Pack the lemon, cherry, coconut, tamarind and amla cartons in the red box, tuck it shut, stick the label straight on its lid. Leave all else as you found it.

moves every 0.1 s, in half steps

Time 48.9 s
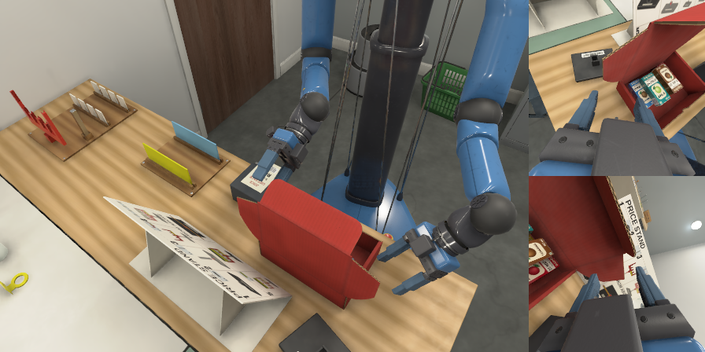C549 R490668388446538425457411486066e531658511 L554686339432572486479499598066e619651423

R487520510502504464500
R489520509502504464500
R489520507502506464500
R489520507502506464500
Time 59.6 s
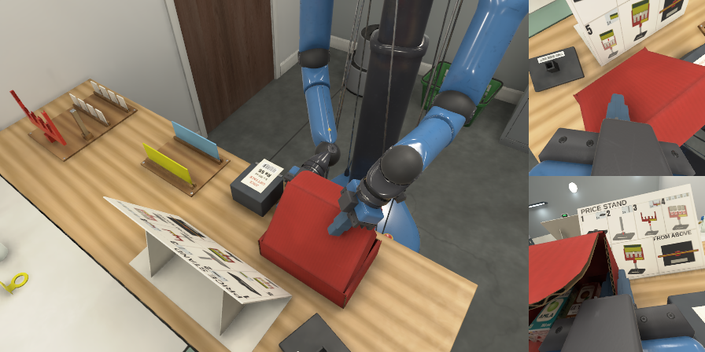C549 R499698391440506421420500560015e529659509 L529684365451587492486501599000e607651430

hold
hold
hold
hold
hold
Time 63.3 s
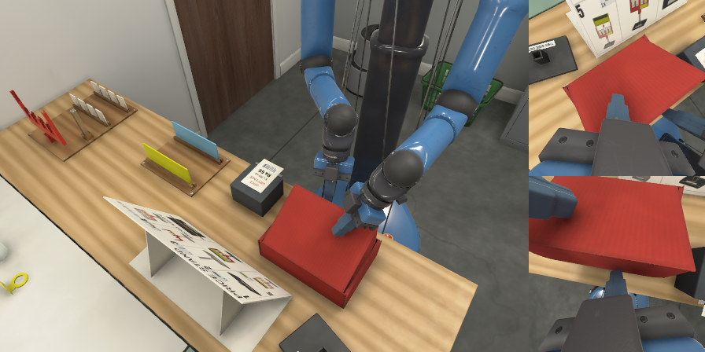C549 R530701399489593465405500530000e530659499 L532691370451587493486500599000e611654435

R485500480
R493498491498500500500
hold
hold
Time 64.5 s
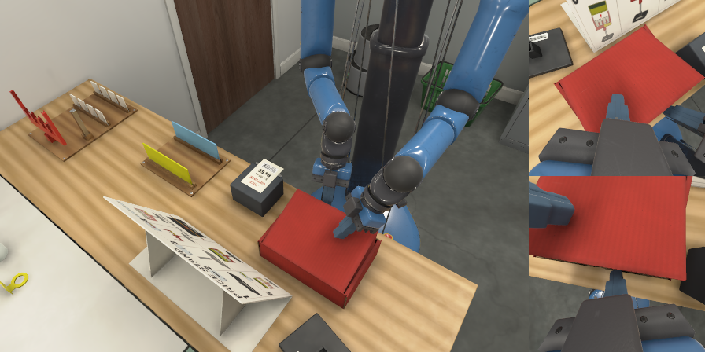C549 R531707401489593464405500530000e530659500 L534698372450587493486500599000e613655437

R493480559500498516500 L503530506
R468488568502498530500 L505540505
R456492570501496538500 L502542504
R456494566503494538500 L502536502
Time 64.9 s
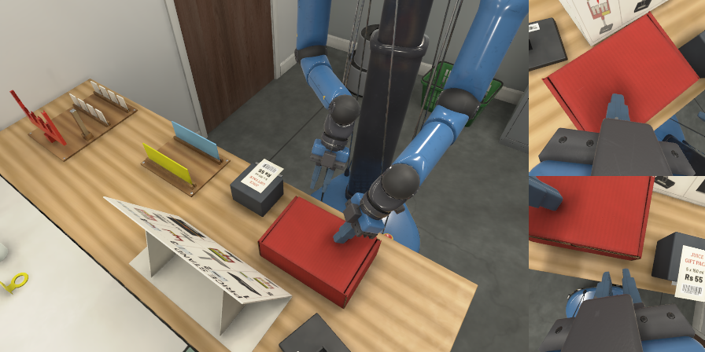C549 R524704416469588464406478527029e527658513 L534706373451587493486500599000e614655438

R457494564505494538500 L500520502
R459492561505492538500 L500502500
R459492561505490538500 L499474494500504496500
R461490559504490536500 L498448486497510492500
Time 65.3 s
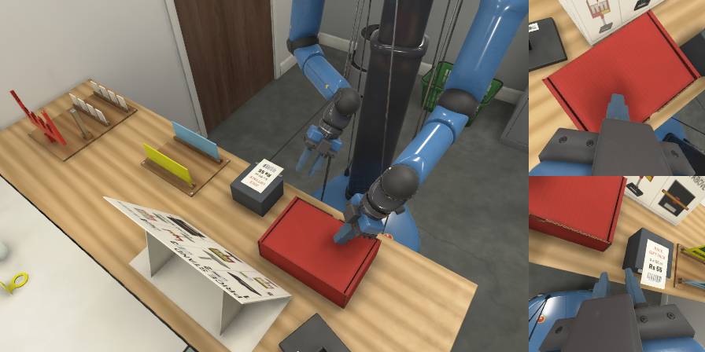C549 R515702429448578464415452520030e522655525 L534703372452587493488501599000e613655438

R462490555504488536500 L498454482493518489500
R466492553506486535500 L500478482490526483500
R468494548506484533500 L499490478489530479500
R469492546506482533500 L499492474489530479500
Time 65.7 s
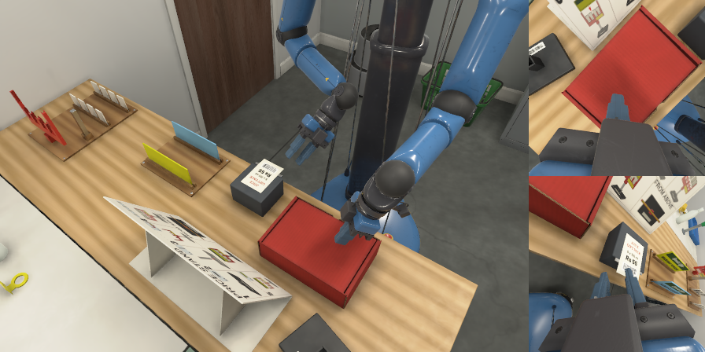C549 R508700441434563460429431508030e513650534 L534698367462593495509509599000e608652432

R473492542506480533500 L499492472489530479500
R477492539506478532500 L499490474489530479500
R478492535507476527500 L499490474490530481500
R481494528507476527500 L499490474490528481500
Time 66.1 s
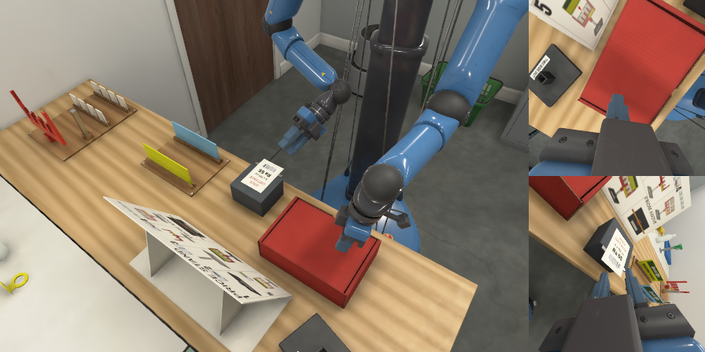C549 R503698449428550451446416493030e502645539 L534697361476597495533513594000e601648425

R487496522505472524500 L499490472487528479500
R492496515504470520500 L499490472487530479500
R495496511506468519500 L499490472490530481500
R497496508506466517500 L499490474490528483500
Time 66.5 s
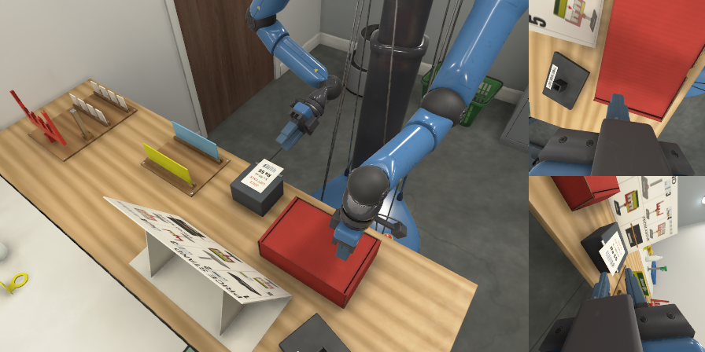C549 R501698452435541437464409479030e490639539 L533695355489599490555515582000e595643420

R497498508506470515500 L500494484495518489500
R499500508504474514500
R499498504503480512500
R498498500503490506500 L500500500
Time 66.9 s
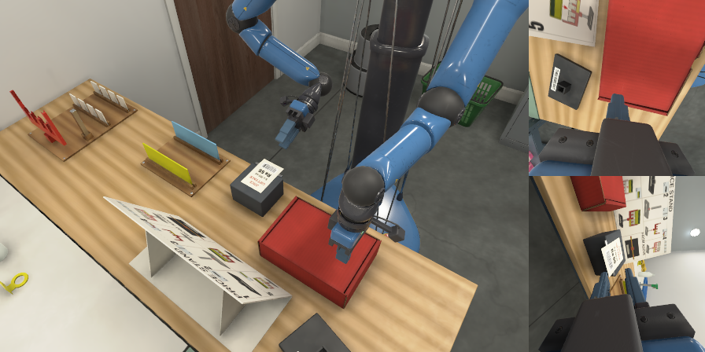C549 R500697453443538427477407470030e475634530 L533694354492599489560514579000e593641419

hold
hold
hold
hold
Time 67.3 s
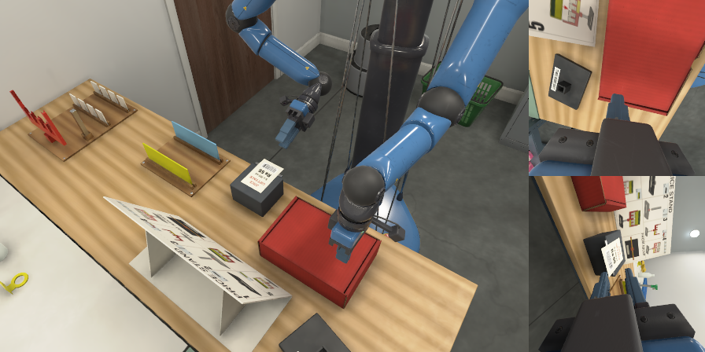C549 R501697453443538427477407470030e475633530 L533694354491599489559514579000e593641419

R495518493489500509500
R490536485478500517500
R489542479472500520500
R490538481474500519488
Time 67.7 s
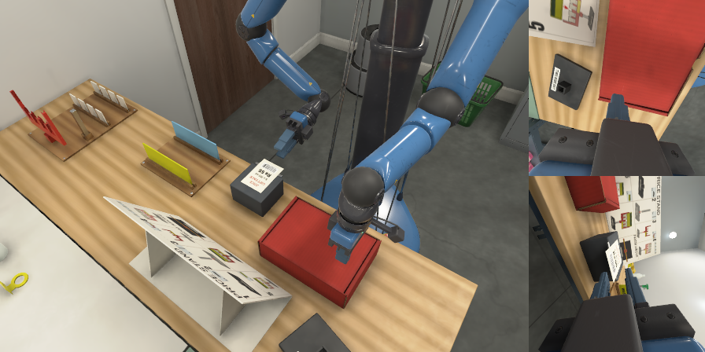C549 R498705450440518422488402486030e482640528 L533694354492599489559514579000e593641419

R492524487479500513500 L502498502498500500500
R495514489489500507500
R493510489495500505500
R490506487
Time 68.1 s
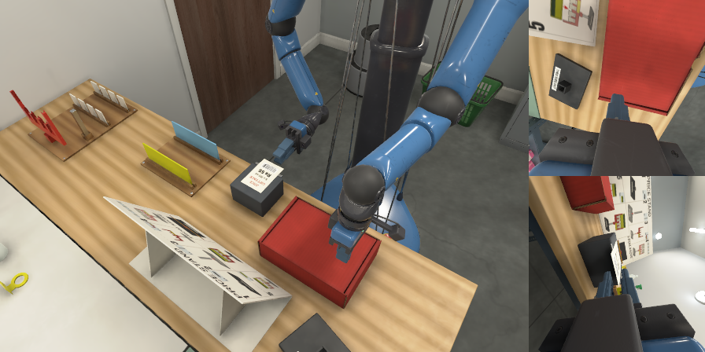C549 R497708447439508421494400495018e505645541 L534694354491599488559514579000e593641419

R488504485500500502500
R486502484500500502500
R486500482
R486500484
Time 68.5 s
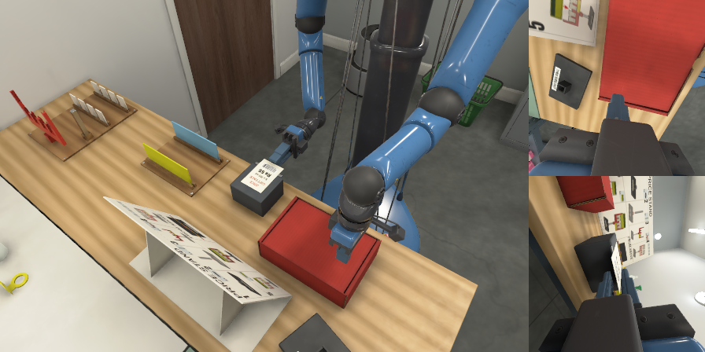C549 R494708443439507421495400494018e529646545 L534694354491599489559514579000e593641419

R491502491
hold
hold
R500498500500500500482
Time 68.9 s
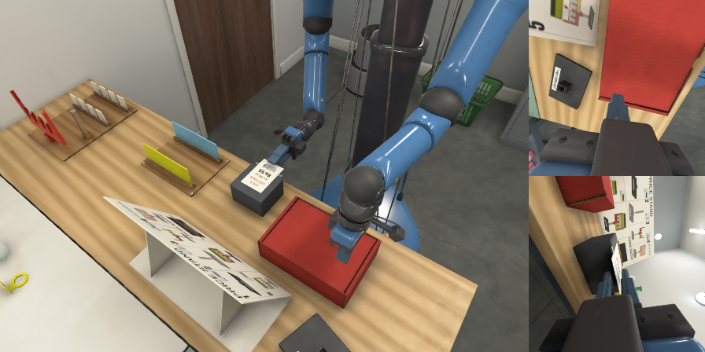C549 R493709442439508421495400494018e535647544 L533694354491599488559514579000e593641419

hold
hold
hold
hold
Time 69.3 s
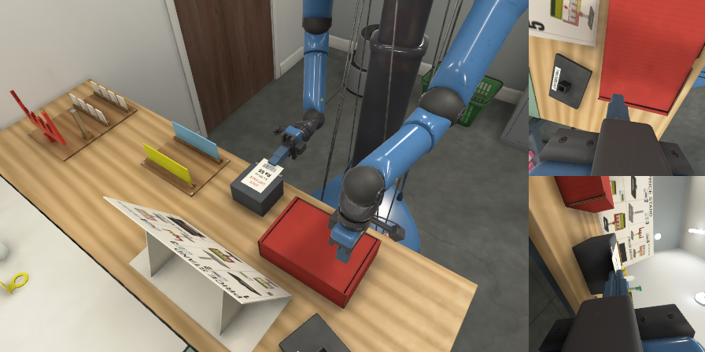C549 R493708442439507421495400495000e535647544 L534694354491599488559514579000e593641419

hold
hold
hold
R500476502505500495500
R502446502509500493500
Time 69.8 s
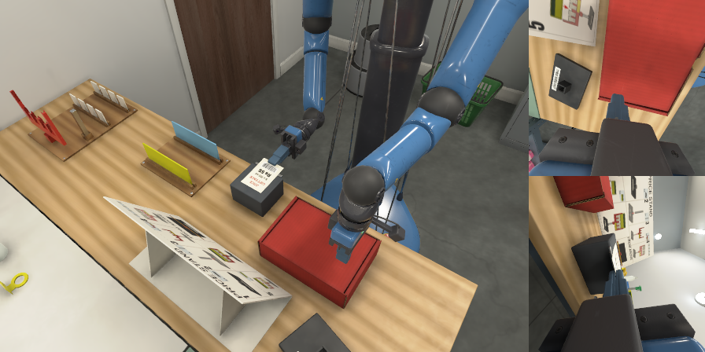C549 R493706442439509422494400493000e535646546 L533694354491599489559514579000e593641419

R512422497502498498500
R522414485494494503500
R533440454492490503500
R543476422496486500500
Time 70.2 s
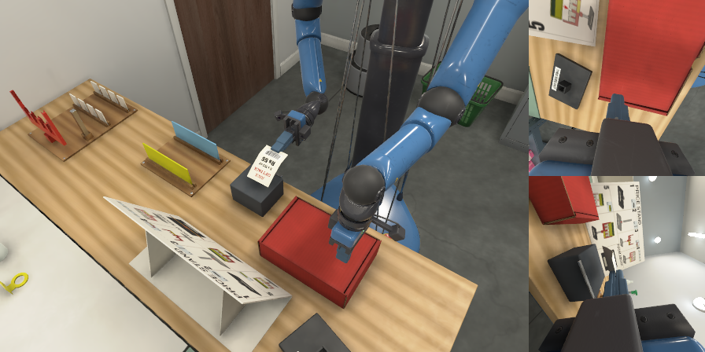C549 R497691438442508419494400494000e525642552 L534694354491599488559514579000e593641419

R551494405498488498500
R551502405 L500500498
R551504407502498498500
R549504409503500496500
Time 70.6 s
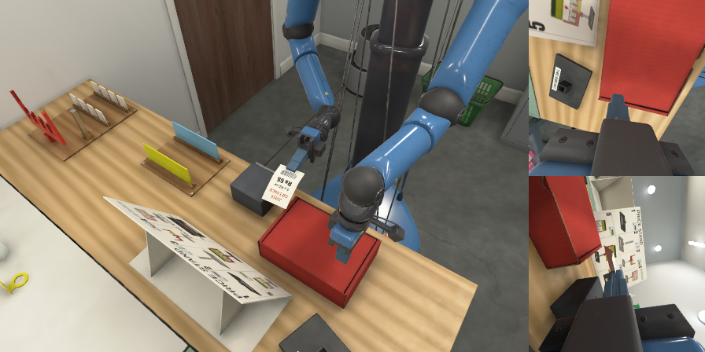C549 R508691417447509416493400494000e519650535 L533694354491599489559514579000e593641419

R548504412505502495500
R548506412507504495500
R547506410511506493500
R547506410513506492500
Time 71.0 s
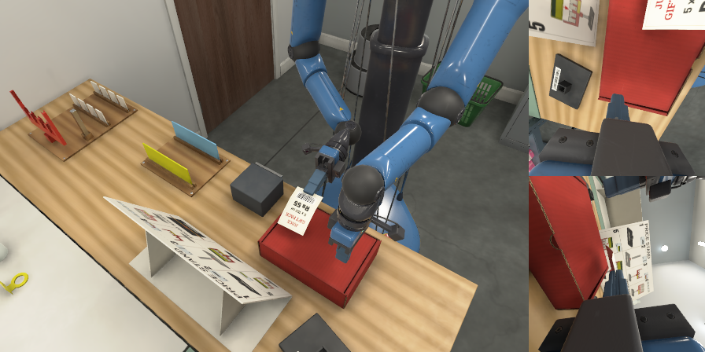C549 R518692397444515418489401489000e523657516 L533694354491599488559514579000e593641419

R547508410515506494500
R542508418515506494500
R526504450509504495500
R510500485
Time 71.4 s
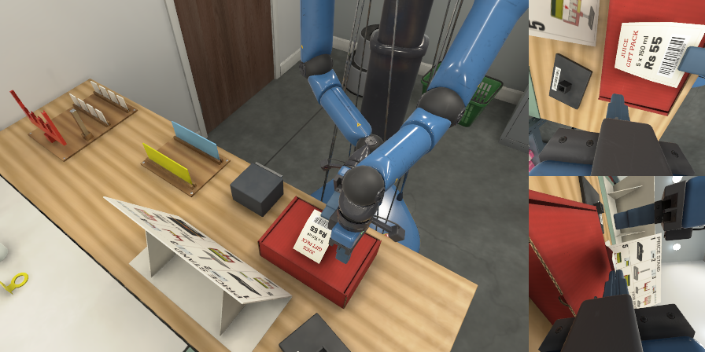C549 R527694381442525423484403480000e530659497 L533694354491599489559514579000e593641419

R500500502502500500500
hold
hold
R498520500496498502500 L470512522
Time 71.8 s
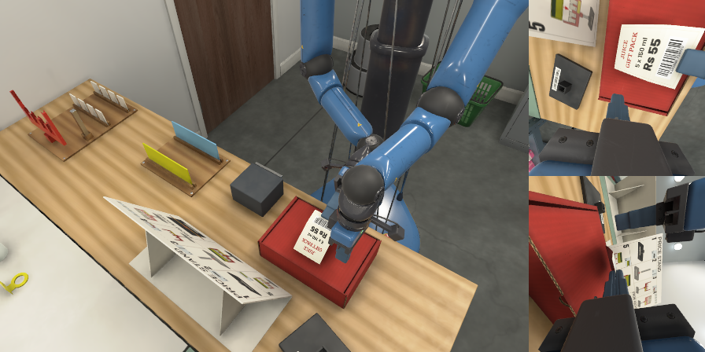C549 R527694381442526423484403479000e530659497 L533694354491599488559514579000e593641419

R498540502495498505500 L441526544
R499542504495498505500 L430530553
R503536506494500503500 L432528551500498500500
R503522506 L450530536
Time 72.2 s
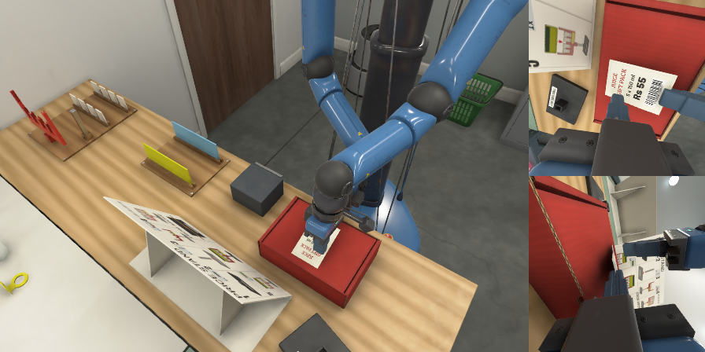C549 R527702381442521421487402483000e531659495 L520700364492599489559514580000e586639422

L474534519
L491536507
R502498500500500500514 L498534502
L500520500
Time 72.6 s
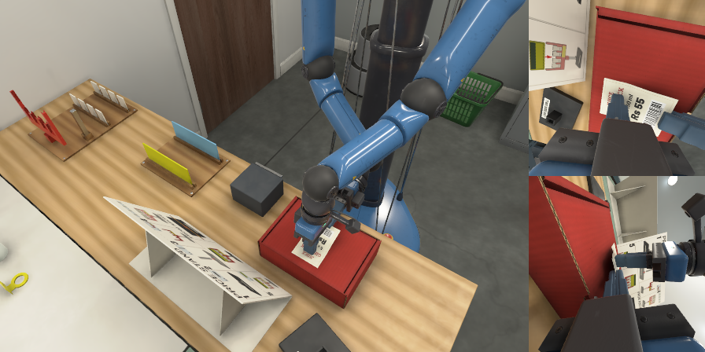C549 R527703382442520421487402484000e531659495 L516708367492599489559514580000e583637422

R500500500
hold
hold
hold
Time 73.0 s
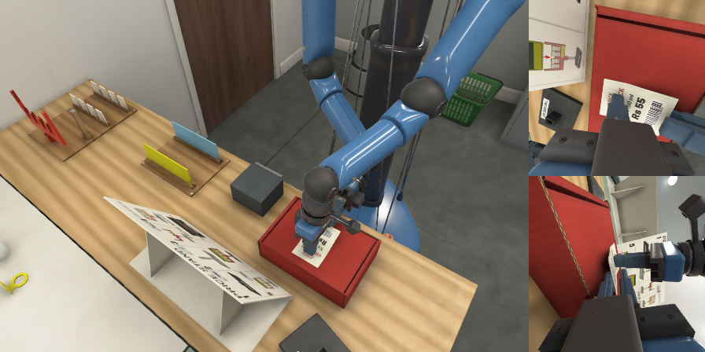C549 R527703382442520421488402484014e532659495 L516708367492599489559514580000e583637422

hold
hold
R510498515509500495500
R520496532517500488500
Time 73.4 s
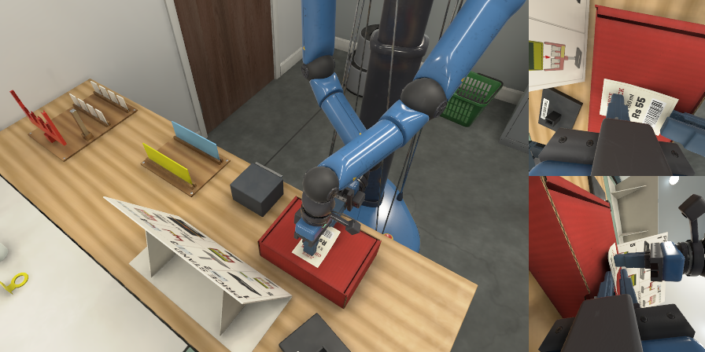C549 R528703383442523422486403481014e531659496 L516708367492599489559514580000e583637422

R522490534522500483500
R516484528526500481540
R494478533526500481540
R467472544522500483540
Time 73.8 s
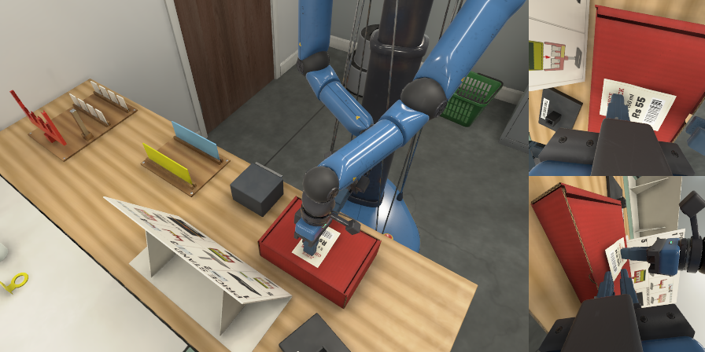C549 R531700391447545428473411464023e527659503 L516708367492599489559514580000e583637422

R446468553519500488537
R432466557515500490500 L502502504
R426466557513500490500 L517492524
R427468559513500490500 L534484544
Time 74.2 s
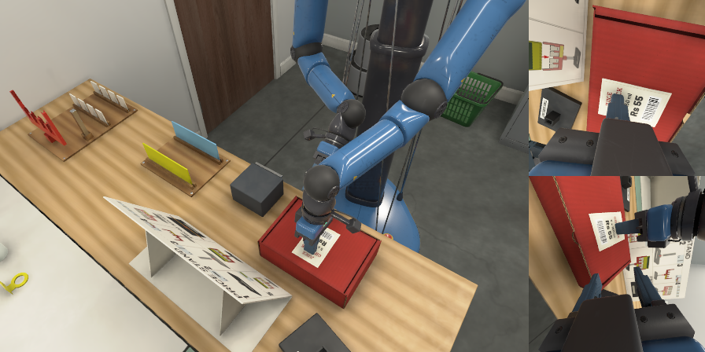C549 R517692403452558435465419453060e524657519 L517708369492599489559514580000e585639424

R431466561513500490500 L531496539
R436466556513500492500 L519516522
R460480533507500495500 L507518509
L504506503
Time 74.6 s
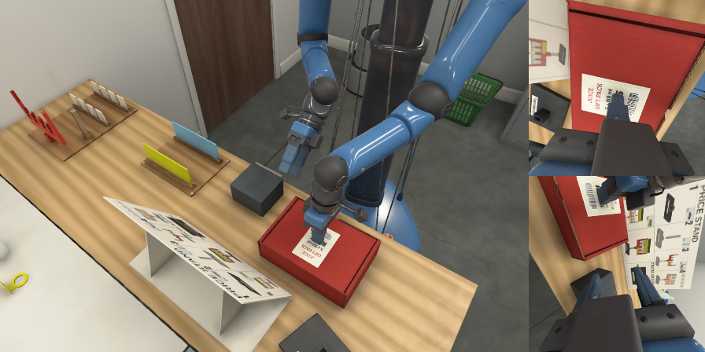C549 R505686414456567439460425447060e530654529 L522708375491599488559515580000e590644429

R498502498 L517492522
L531482542
L527494537
L517516522
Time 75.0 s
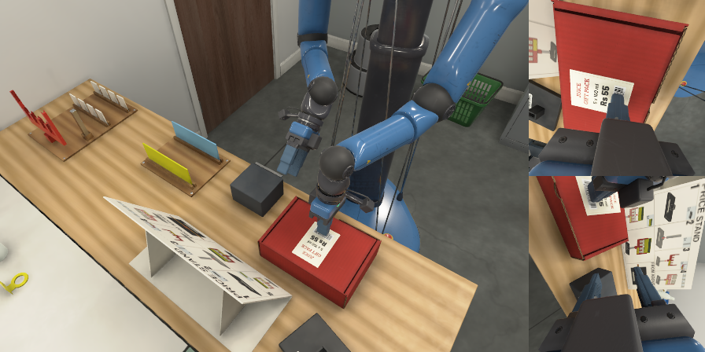C549 R504686414456567440460425447060e530654529 L526707381491599488559514580000e596649434

L507518509
hold
hold
hold
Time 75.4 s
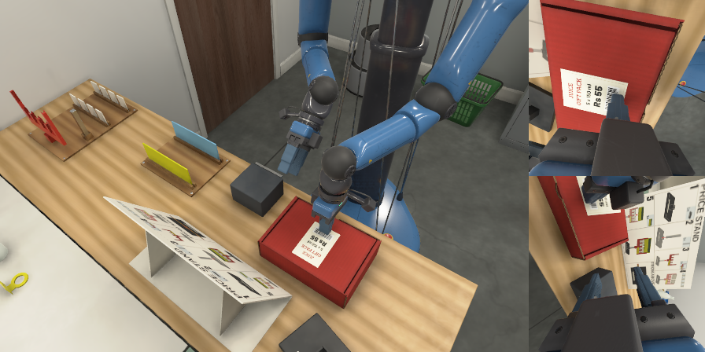C549 R504686414456567440460425447060e530654529 L527709382492599489559514580000e597650435

L511470495498500500500
L527436487494500503540
L551436476491500507540
L574456467489500509540
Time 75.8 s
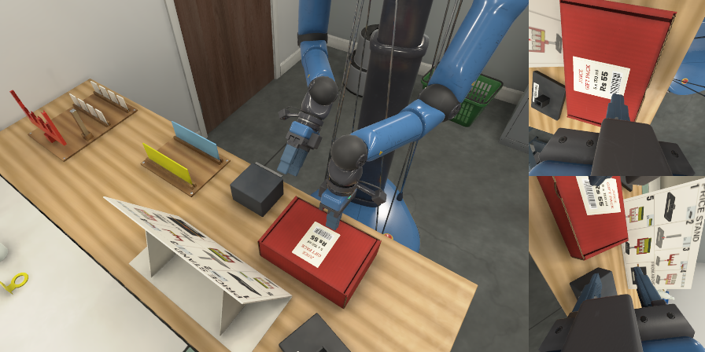C549 R504686414456567440460425447060e530654529 L533699379489598485558519579000e602652437

L584464463487500510540
L584464463487500510540
L584464463487500508538
L576468464487500508500
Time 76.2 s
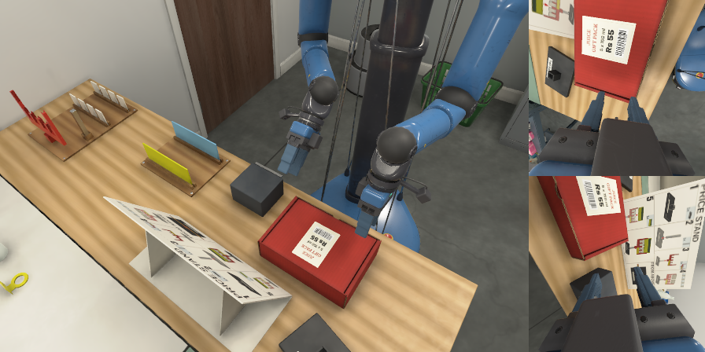C549 R504686414456567440460425447060e530654529 L552691371482595476557531577051e614656442

L546480478
L515494494
hold
hold
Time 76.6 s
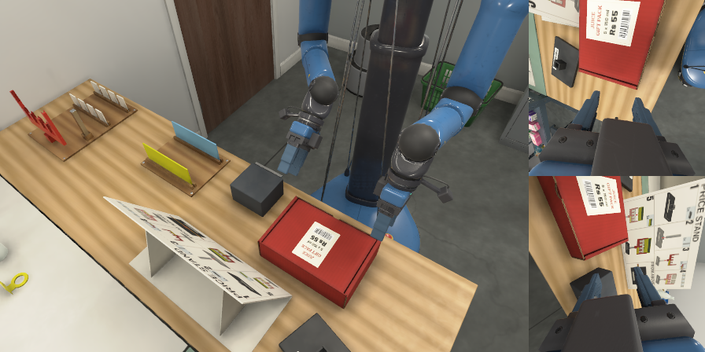C549 R504686414456567440460425447060e530654529 L558688368480594472556534576060e618657443

hold
hold
hold
hold
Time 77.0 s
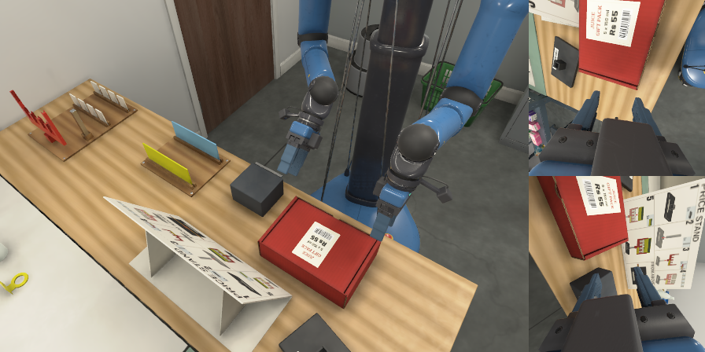C549 R504686414456567440460425447060e530654529 L557688368480594472556534576060e618657443

hold
hold
hold
hold
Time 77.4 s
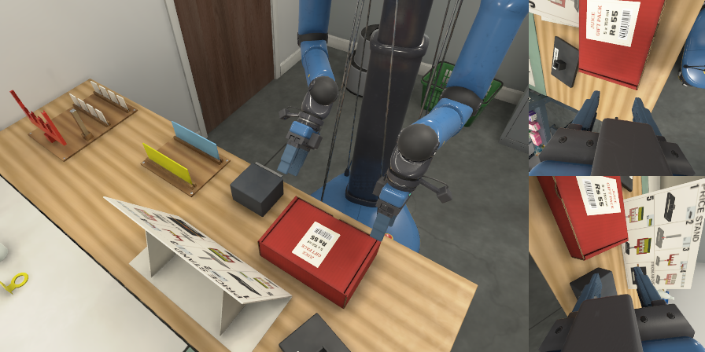C549 R504686414456567440460425447060e530654529 L557688368480594472556534576060e618657443

done
